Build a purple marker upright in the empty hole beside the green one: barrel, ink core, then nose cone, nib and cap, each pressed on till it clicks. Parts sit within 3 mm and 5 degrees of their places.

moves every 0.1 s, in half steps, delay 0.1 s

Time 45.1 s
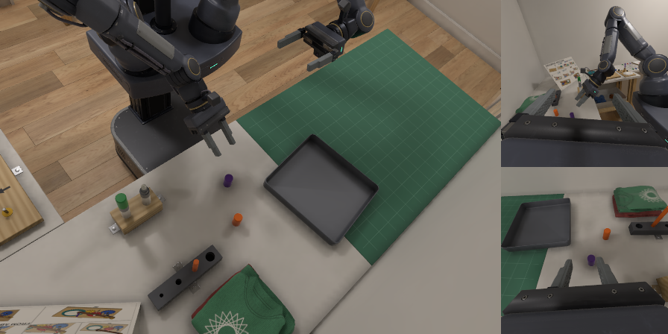C560 R521702376556566449432500426046e434608396 L556652424420511441444522580110e565603512

R529590463
R529588470500500500487
R525574477
R518550485
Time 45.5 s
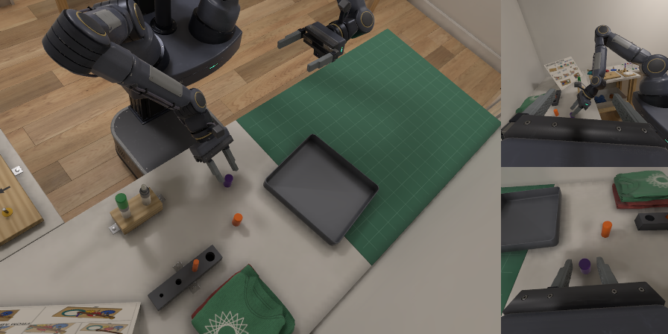C560 R526721366555566449432500427046e441626381 L556652424420511441444522580110e565603512

R509526492
R503508499
hold
R499498502500500500467
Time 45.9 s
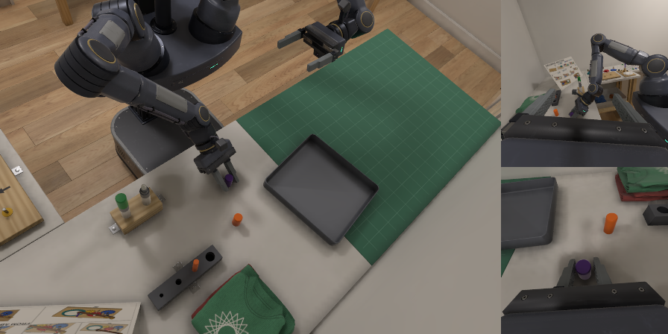C560 R529729364555566449432500427033e444634376 L556652424420511441445522580110e565603512

R499498502
hold
hold
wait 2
R499492502
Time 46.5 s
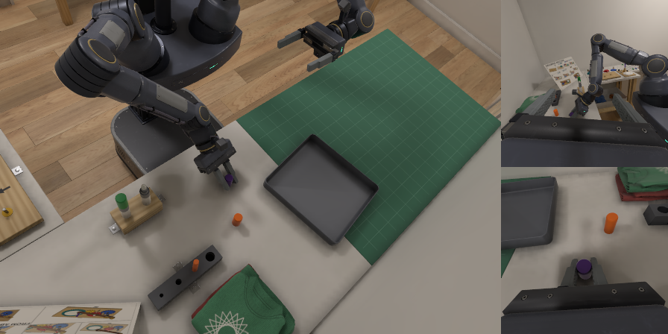C560 R529728364555566449432500427024e444634377 L556652424420511441445522580110e565603512

R497482501
R494470500
R487460496500502500500
R467452487500508500500
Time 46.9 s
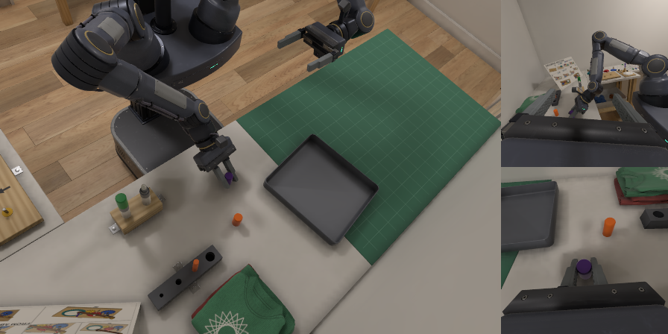C560 R528724364555566449432500427024e443631378 L556652424420511441445522580110e565603512

R443448476500514500500
R426448471500518500500
R415444463500520500500
R414444462500520500500
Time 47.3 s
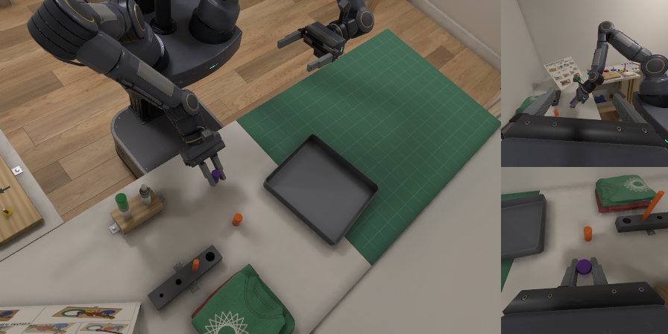C560 R516713358549566443424500435024e435620385 L556652424420511441445522580110e565603512

R415446465500518500500
R415446465500518500500
R413446464500520500500
R411446463500520500500
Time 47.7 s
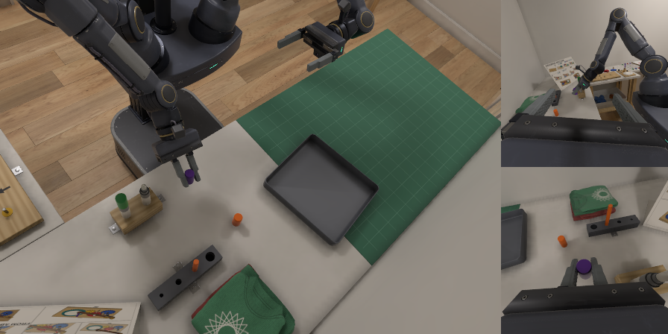C560 R498702350541566437416500446024e424607400 L556652424420511441445522580110e565603512

R412446466500520500500
R415444465500518500500
R418450468499518502500
R439470475499514502500
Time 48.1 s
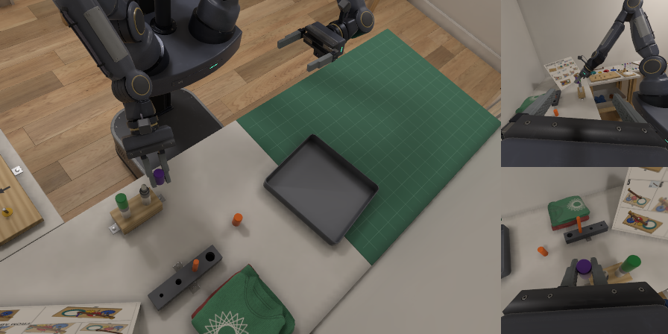C560 R479691343532566432409501458024e419597417 L556652424420511441445522580110e565603512

R463492485500508500500
R481506494500504500500
R492510499
R499508502
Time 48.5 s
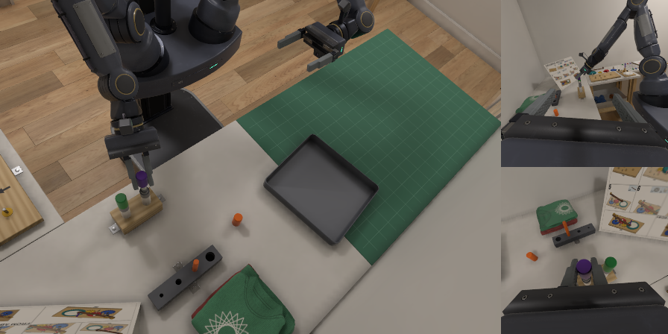C560 R472689340528566430407500463024e419595422 L556652424420511441445522580110e565603512

R499504502
hold
hold
hold
R499502502
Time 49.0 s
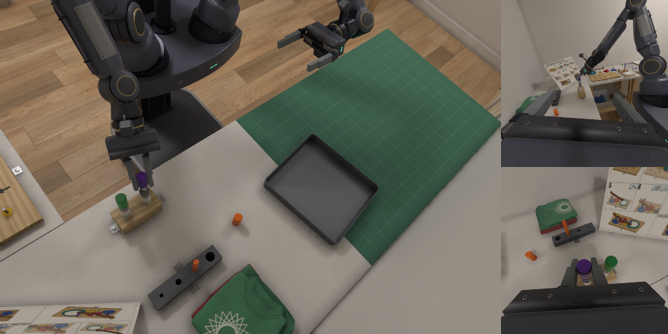C560 R472690340528566430407500463024e419595421 L556652424420511441445522580110e565603512

R499506502
R499510502
R499512504
R499510504
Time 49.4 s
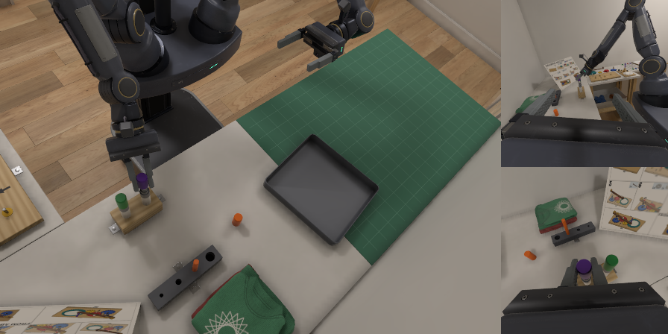C560 R472692340528566430407500463024e418596419 L556652424420511441445522580110e565603512

R499510502
R497510501
R499510502
R499510502
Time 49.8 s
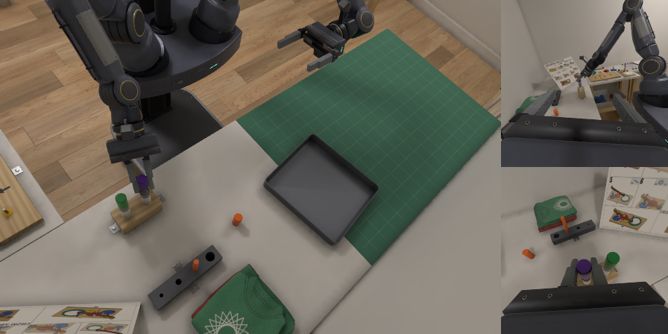C560 R472695340528566430407500463024e418597417 L556652424420511441445522580110e565603512

R499510502
R499510502
R499510502
R499510502
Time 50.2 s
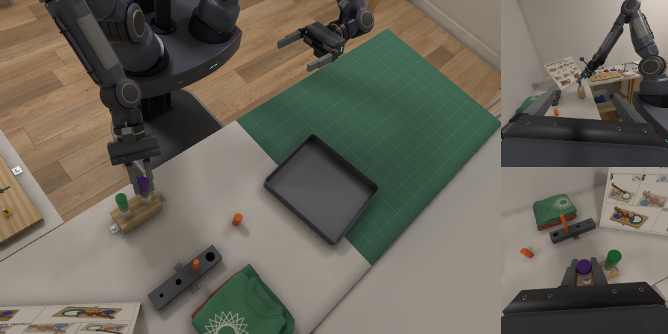C560 R472697340528566430407500463024e417599415 L556652424420511441445522580110e565603512

R499510502
R499510502
R499510502
R497510501
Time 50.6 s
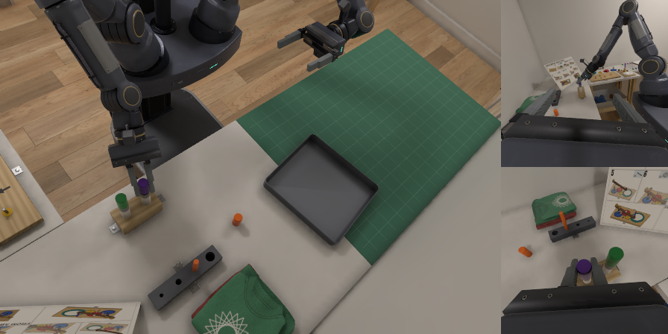C560 R472700340528566430407500463024e417600412 L556652424420511441445522580110e565603512

R497510501
R497512501502500501500
R497516503504500501500
R497522503506500502500
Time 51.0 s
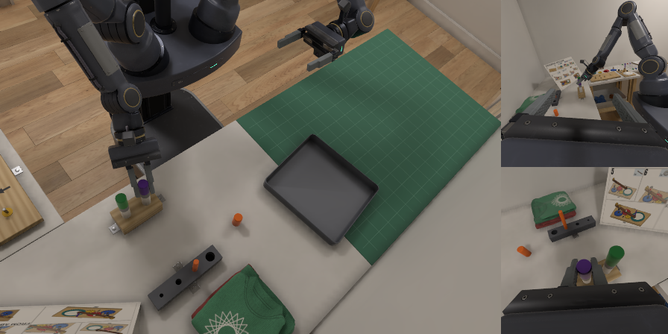C560 R472700340528566430407500463024e416601410 L556652424420511441445522580110e565603512

R497526503
R497532503508500501500
R498500499500500500500
R497500501502500501500
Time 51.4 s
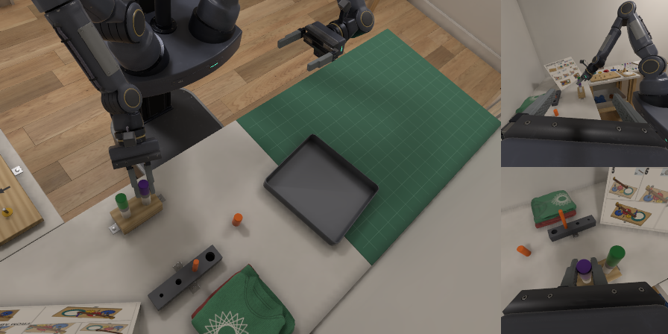C560 R472701340528567431407500463024e417601410 L556652424420511441444522580110e565603511

hold
hold
hold
hold
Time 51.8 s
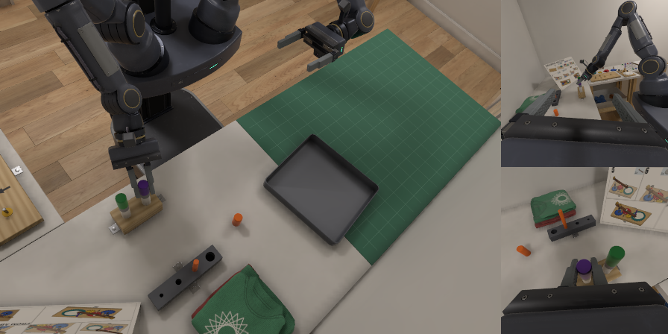C560 R472701339528567431407500463024e417601411 L556652424420511441445522580110e565603511

L499500502
hold
hold
R499500504504500501515
hold
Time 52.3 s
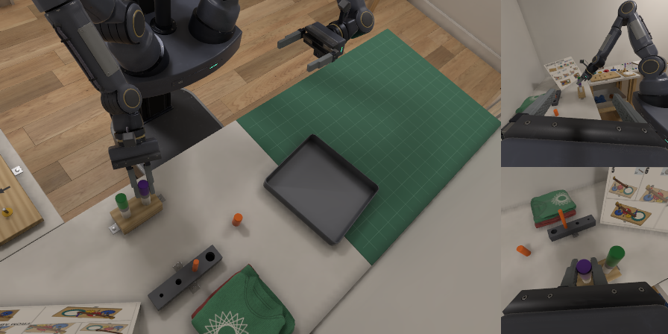C560 R472701340528567431407500463024e417601411 L556652424420511441445522580110e565603511

R499500504
hold
hold
hold
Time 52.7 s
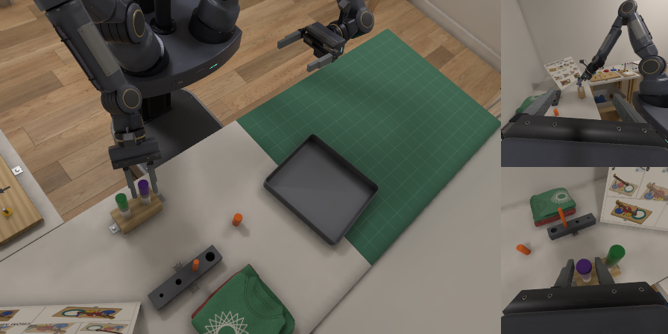C560 R472701340527568432407500463039e417601411 L556652424420511441445522580110e565603511

R499492504
R498478506
R494458511
R492438516
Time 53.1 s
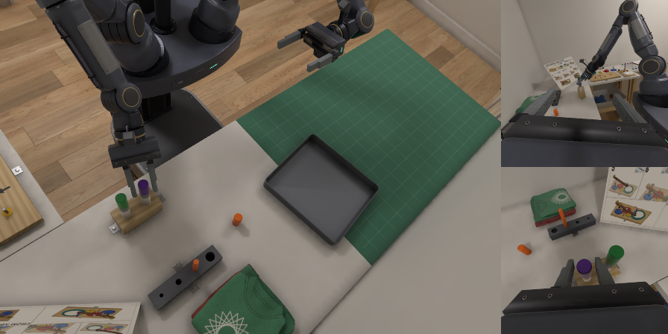C560 R472699340527568432407500463039e418599413 L556652424420511441445522580110e565603511

R491428520
R492434523
R490442524
R489446526500502500521
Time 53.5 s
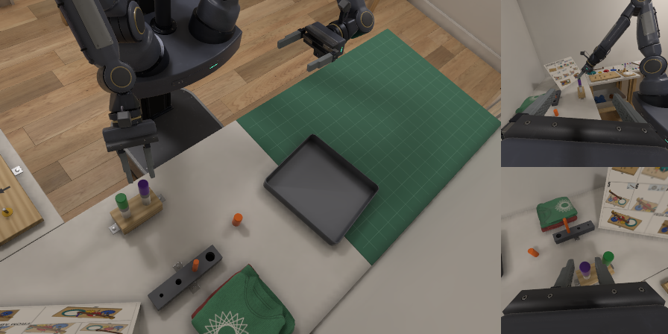C560 R471686344527568432407500463039e419592429 L556652424420511441445522580110e565603511

R489446526
R488448528
R491452527
R492460525
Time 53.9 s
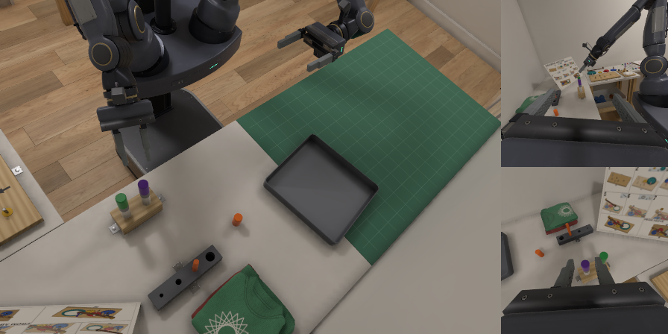C560 R468674349527568431407500464045e418590443 L556652424420511441445522580110e565603511

R494472517
R497486509
hold
hold
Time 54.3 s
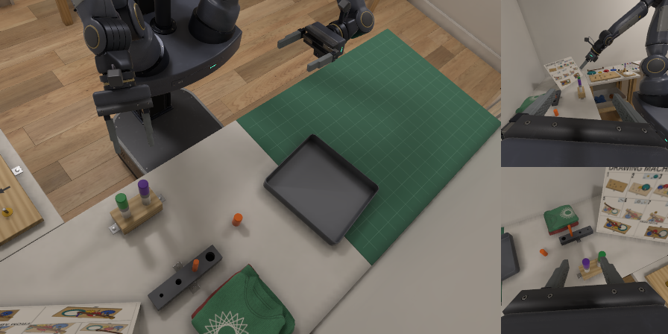C560 R467668353527568432407500463060e415590450 L556652424420511441445522580110e565603511

hold
hold
hold
hold
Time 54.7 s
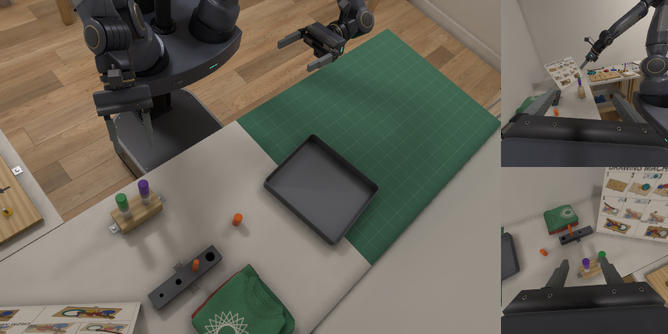C560 R467668353527568432407500463060e415590450 L556652424420511441445522580110e565603511

hold
hold
hold
hold
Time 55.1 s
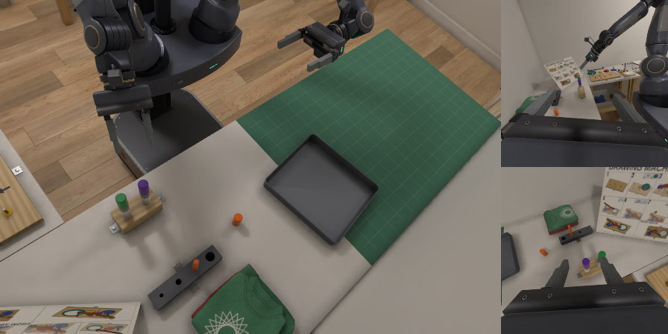C560 R467668353527568432407500463060e415590450 L556652424420511441445522580110e565603511

done
